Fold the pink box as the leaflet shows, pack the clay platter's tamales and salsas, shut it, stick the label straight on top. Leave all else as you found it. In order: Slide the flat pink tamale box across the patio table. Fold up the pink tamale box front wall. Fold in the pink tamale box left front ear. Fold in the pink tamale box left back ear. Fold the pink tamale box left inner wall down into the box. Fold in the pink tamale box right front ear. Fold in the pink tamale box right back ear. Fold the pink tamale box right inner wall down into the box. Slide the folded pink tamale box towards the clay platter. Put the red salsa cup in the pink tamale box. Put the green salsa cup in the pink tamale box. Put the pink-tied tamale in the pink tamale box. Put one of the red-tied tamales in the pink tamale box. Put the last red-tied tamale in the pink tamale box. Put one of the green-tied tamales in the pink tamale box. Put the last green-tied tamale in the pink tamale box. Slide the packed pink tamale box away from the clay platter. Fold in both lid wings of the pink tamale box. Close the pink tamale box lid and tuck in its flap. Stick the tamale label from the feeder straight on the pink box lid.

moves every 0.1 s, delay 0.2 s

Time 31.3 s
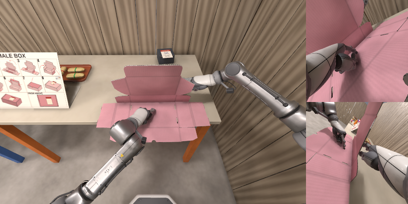C549 R551632375481598505404481520041t530604602i532658600m505665610r481656605e628592294 L492657353516593533461537416000t527415602i532381631m505456570r489460563e424646248 E500549

R500506474497500487500 L499508499502500500500
R499508478497499489500t500501499 L499508499502500500500
R499511482497499491500 L499508498502500500500
R499506493499499496500i501500500 L499507499499501501500t499502502
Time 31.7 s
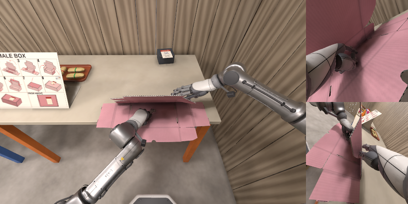C549 R553634363500600501402500521040t530605601i529656604m505665610r481657605e631589292 L492658353518591539462543418000t528414601i531382631m505456570r489460563e425647244 E500549

R499492509501500502500t500499500i501500500 L498504499494503504500t499503504
R499485524502500508500 L497502500490506506500
R499486535503500514500t500499500i500499501 L495502501490509506500t499504504
R500493540503500515500t500499501 L494502502491511506500t500501501
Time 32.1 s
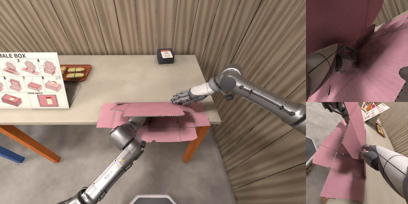C549 R553634363502600500402502521039t531605600i529656604m505665610r481657605e630588293 L492657353518591537460541418000t527414601i531381631m505456570r489460563e421646248 E500549

R503499543503501513500 L494502503492512506500
R506504544503502511500t499498503 L495502504492512506500t500499499
R510507544503503509500 L495502504492512506500
R522509536503505506500t500501500 L495502504492512507500
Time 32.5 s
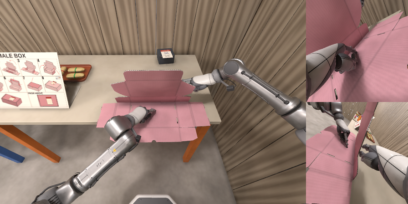C549 R553632380482598503404482521040t530604601i529655605m505665610r481657605e623592299 L490656353517595526446531422000t527415602i530380631m505456570r489460563e410640260 E500549

R538508522502507504500 L495502504492512507500
R552508510502509503500 L495502504492512507500i501513504
R557507504502510503500 L495503504492512507500i501514504
R545505502502508502500 L496503502493510506500
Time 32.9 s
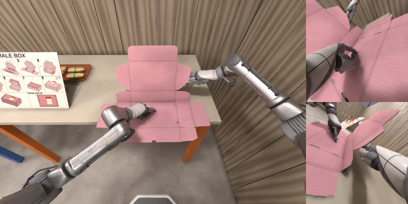C549 R564635393473596507408472527040t530604602i529655605m505665610r481657605e622593300 L488654355515597517433523430000t527415602i530380631m505456570r489460563e402633271 E500549

R522502501501504501500 L497505500i501514504
hold
R498499499 Li501514504
hold
